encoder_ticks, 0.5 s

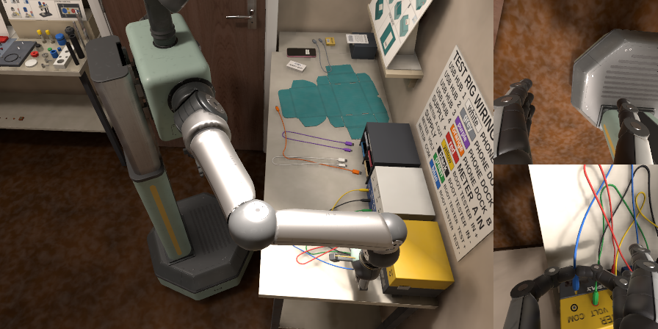R joints 39 96 -51 82 -76 17 12, 366 -645 913, 9 18 -98, 39 90 20, 0, tips 0 -10 128, 23 85 142, 0 6 131, -23 82 143. L joints 29 41 -128 90 -3 -41 -150, 97 254 471, 0 0 -100, 0 -100 0, 126, tips 0 76 145, 23 -74 147, 0 -74 147, -23 -74 147. Torso joints 732. Base. Camera -42 -901 1891, 21 58 -79, 93 -36 -2
2489,3140,1473,2981,1187,2243,2189,0,0,-10,128,23,85,142,0,6,131,-23,82,143,2382,2513,593,3070,2014,1580,338,126,0,76,145,23,-74,147,0,-74,147,-23,-74,147,732,0,0,2048

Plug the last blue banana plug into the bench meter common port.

2509,3056,1533,2862,1104,2182,2117,0,0,-8,127,23,85,141,0,2,128,-23,85,141,2382,2513,592,3069,2015,1581,338,126,0,76,145,23,-74,147,0,-74,147,-23,-74,147,732,0,0,2048
